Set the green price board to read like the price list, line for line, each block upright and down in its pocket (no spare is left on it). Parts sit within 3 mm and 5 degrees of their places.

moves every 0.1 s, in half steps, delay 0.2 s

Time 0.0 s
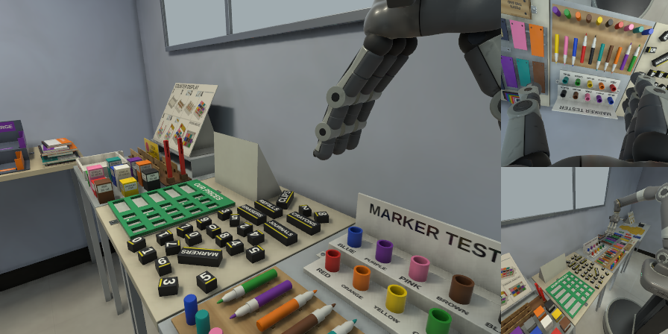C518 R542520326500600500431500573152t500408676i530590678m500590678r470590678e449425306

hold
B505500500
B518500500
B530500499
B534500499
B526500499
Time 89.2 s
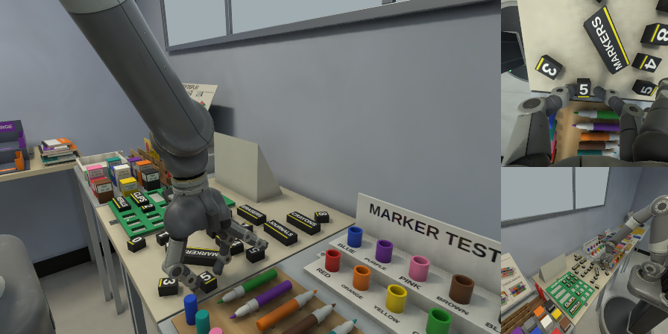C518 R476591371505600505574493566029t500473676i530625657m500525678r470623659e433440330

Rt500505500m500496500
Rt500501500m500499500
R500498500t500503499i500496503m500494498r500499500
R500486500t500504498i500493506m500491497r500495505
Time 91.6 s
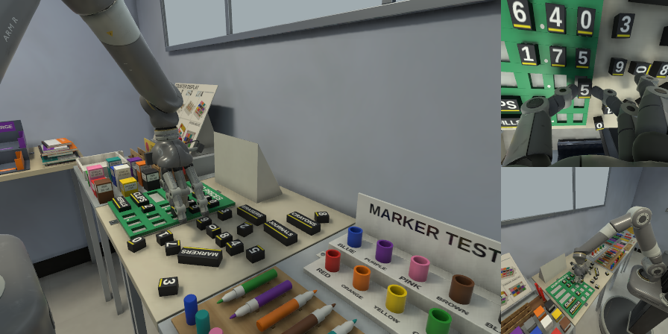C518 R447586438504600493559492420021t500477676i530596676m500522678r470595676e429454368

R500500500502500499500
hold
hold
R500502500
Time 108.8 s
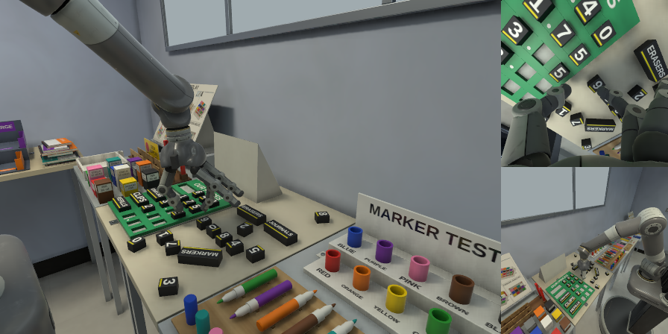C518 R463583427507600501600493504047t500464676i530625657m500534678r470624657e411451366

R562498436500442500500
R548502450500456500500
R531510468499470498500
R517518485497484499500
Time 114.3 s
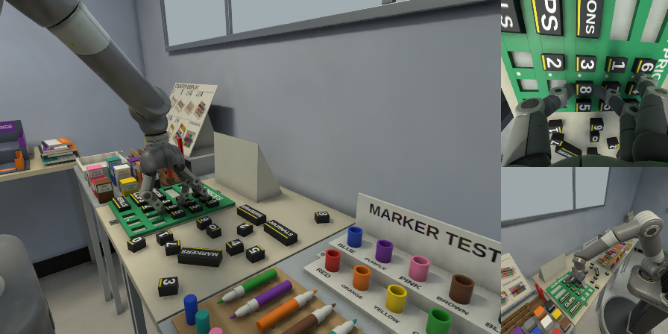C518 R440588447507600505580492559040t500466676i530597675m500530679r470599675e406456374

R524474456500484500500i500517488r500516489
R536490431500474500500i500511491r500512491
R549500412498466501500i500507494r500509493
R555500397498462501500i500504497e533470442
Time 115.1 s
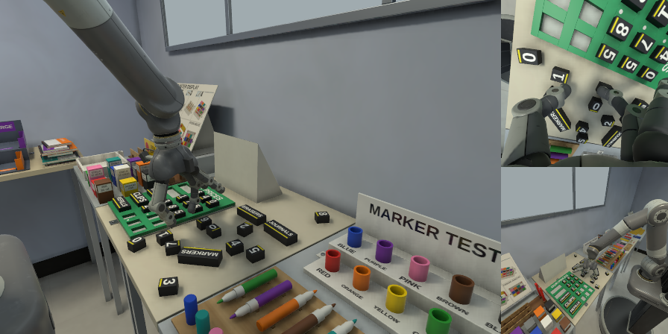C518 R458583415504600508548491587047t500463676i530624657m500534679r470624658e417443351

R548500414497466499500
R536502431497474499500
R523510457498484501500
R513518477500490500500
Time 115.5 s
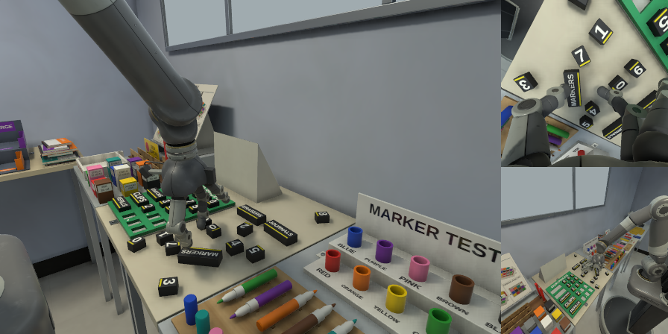C518 R468583395502600508523492597047t500463676i530625657m500534679r470624657e422440341

R506514490
hold
hold
hold
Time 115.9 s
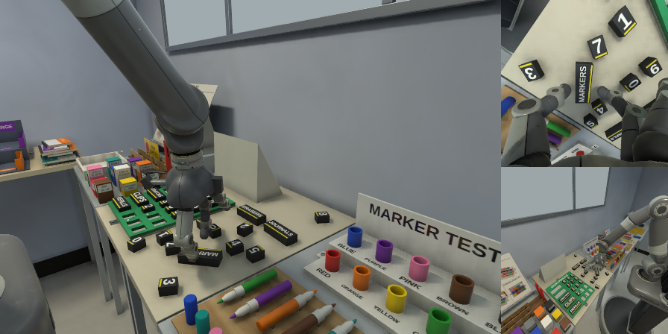C518 R470586392501600508519492598047t500463676i530625657m500534679r470624657e424441342

R500514500t500504500m500495500
R500528500t500505500m500494500
R502528499t500505500m500494500
R500518500t500505500m500494500
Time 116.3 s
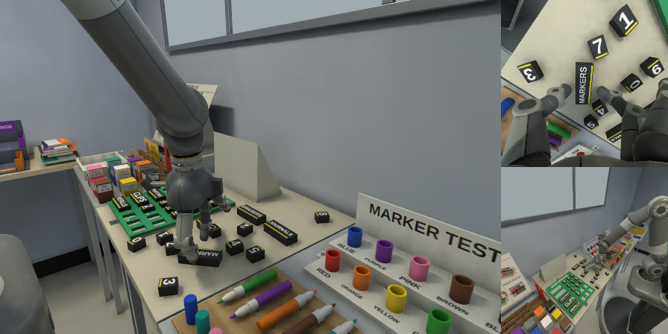C518 R470589392501600508519492598041t500466676i530625657m500531679r470624657e425442344

R500508500t500505500m500494500
R500502500t500505500m500494500
Rt500502500m500498500
R500498500t500503499i500499501m500495498r500499501
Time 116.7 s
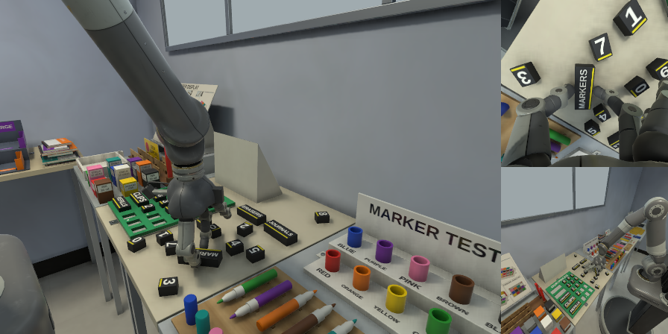C518 R470591392501600508519492598031t500470676i530625657m500525679r470624657e426443346

R500486500t500505498i500494505m500490496r500495504
R499470503t500507498i500493506m500488496r500493506
R495458512500490500500i500492506r500493506
R489456526500478500500t500508498i500492506r500492506
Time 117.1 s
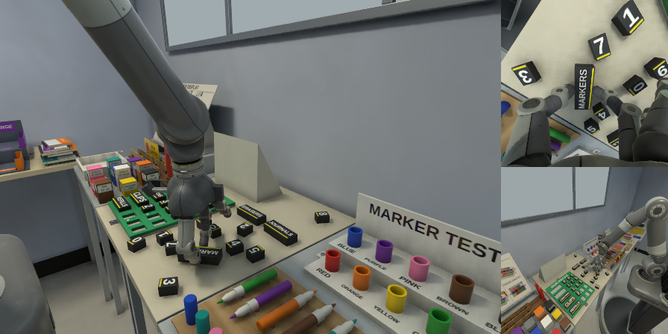C518 R470588392502600508519492598029t500471676i530620660m500524678r470620661e425442344

R478470550497462499500i500492506r500492506
R472486571499448498500i500492505r500492506
R465496588499434498500t500507498i500492505r500492505
R459498598500426500500i500492505r500493504
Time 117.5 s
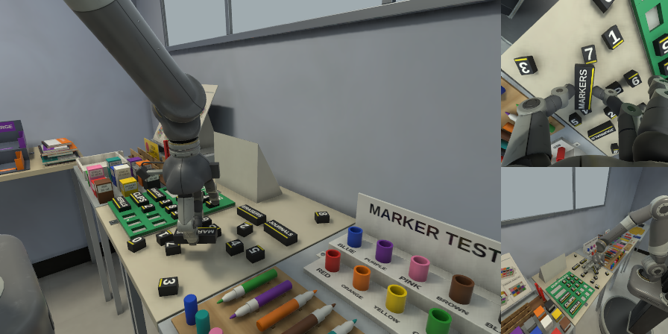C518 R465581403500600508491492599029t500471676i530611667m500524678r470612668e423441343

R457500604502422499500i500492505r500497502e506522555
R457500604502420499500i500492505r500495503
R455500604502422499500i500492504r500495503
R457500604503422501500r500497501
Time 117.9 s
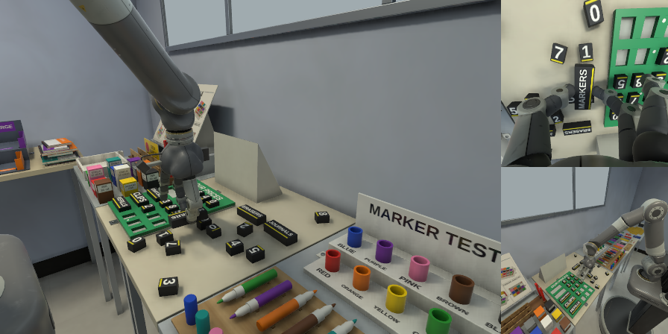C518 R456581425497600506436493577029t500471676i530601673m500524678r470606672e425446355

R457500604503422501500r500499501
R457500604504422500500i500498501r500498501
R457500604504420500500
R458500605503420501500r500501499
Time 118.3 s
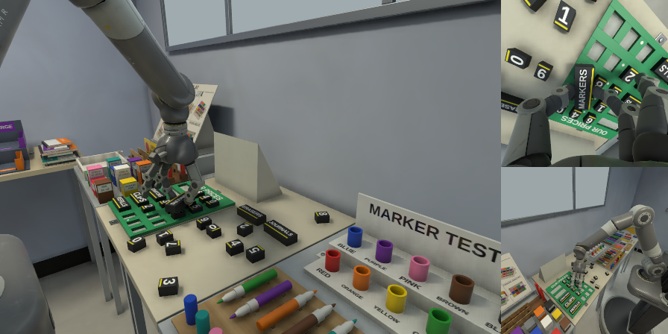C518 R446581448493600504404492526029t500471676i530596676m500524678r470602674e429454368

R458500605503422501500i500499500r500500499
R458502601504424500500r500499500e503564566
R465508584504436500500r500497501e496560558
R472516567503450501500r500495502
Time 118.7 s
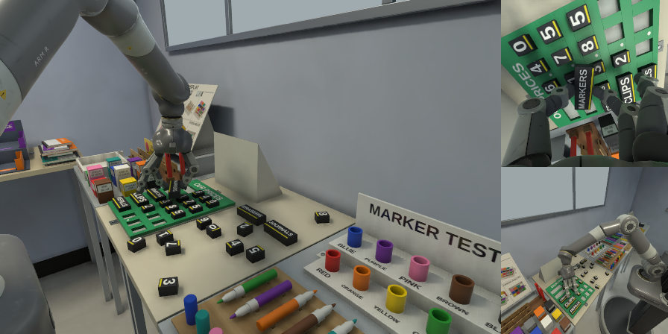C518 R437581472491600500406492466029t500471676i530594676m500524678r470600674e431468384

R484520542503468501500
R490522523503482501500
R496512509
R499504503
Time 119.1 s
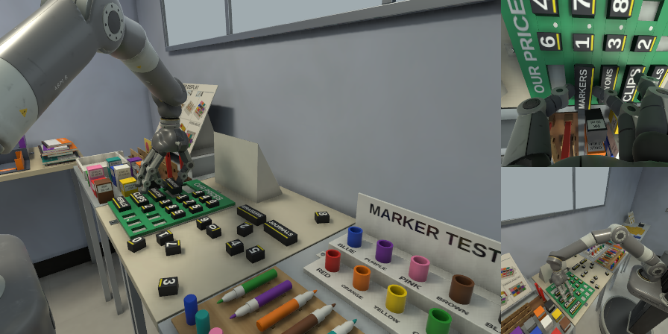C518 R432586482491600499419492441029t500471676i530594676m500524678r470595676e431478392

hold
hold
hold
R501502497
R501504497
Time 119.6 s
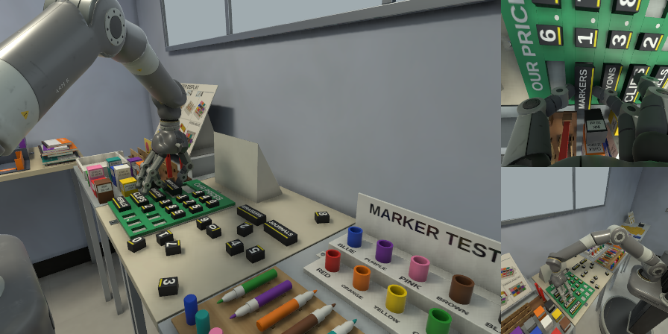C518 R432586482491600499420492441029t500471676i530594676m500524678r470595676e431478392

R501504497
R501506497
R502506499
R500506500
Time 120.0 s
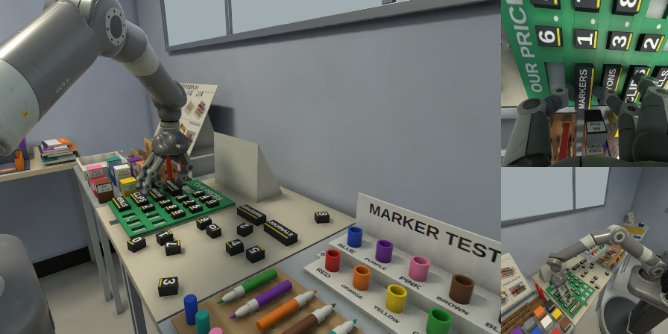C518 R432587482491600499419492441029t500471676i530594676m500524678r470595676e432478392

R500506500496500497500
R498506501494500497500
R498504501496500497500
R500500500499500498500
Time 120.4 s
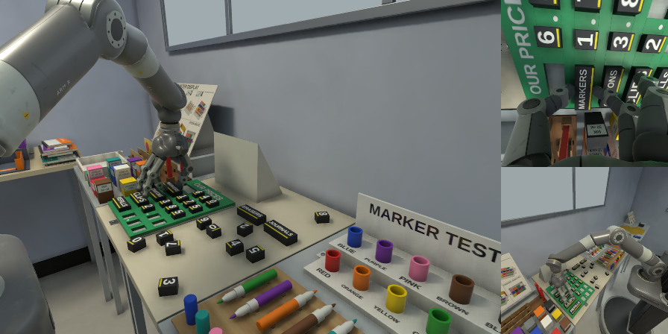C518 R432589482492600497419492441029t500471676i530594676m500524678r470595676e431480394

hold
hold
R500502500t500506498m500492498
R500502500t500502499m500497499
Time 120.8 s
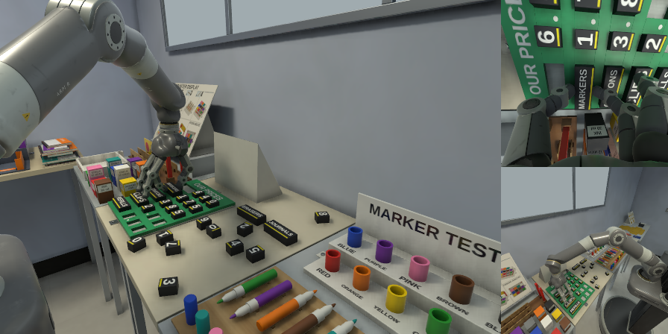C518 R432589482493600496419492441029t500471676i530594676m500524678r470595676e430481394

Rt500499500m500501500
R500498500t500497500m500502500
R502494499t500496500m500503500
R502490499t500496500
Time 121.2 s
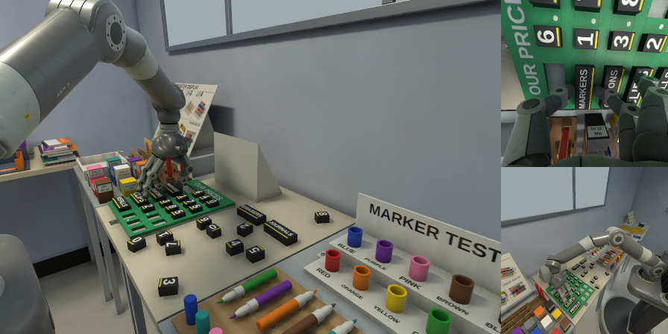C518 R432589482493600496419492441032t500470676i530594676m500526679r470595676e430481394

R506476495500502500500t500499500i500509496m500504500r500508496
R515466485500508500500i500519490r500516491
R534474466500522500500i500520489r500517490
R555492446500534500500i500516489r500516490
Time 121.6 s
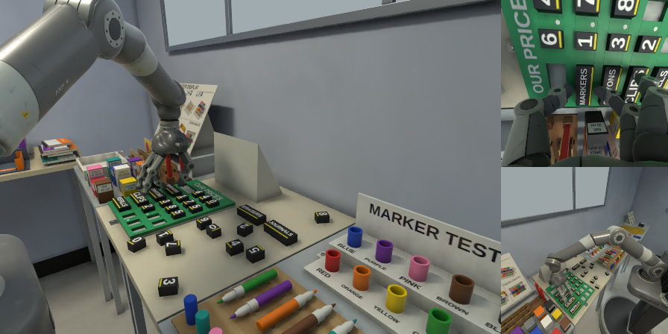C518 R433584481493600497418492444039t500467676i530603672m500529678r470602672e431478392

R573500428498544501500i500512491r500512491
R581498417498550501500i500509492r500510492
R583498416500552500500r500508494
R583500416500554500500i500502498e513460451
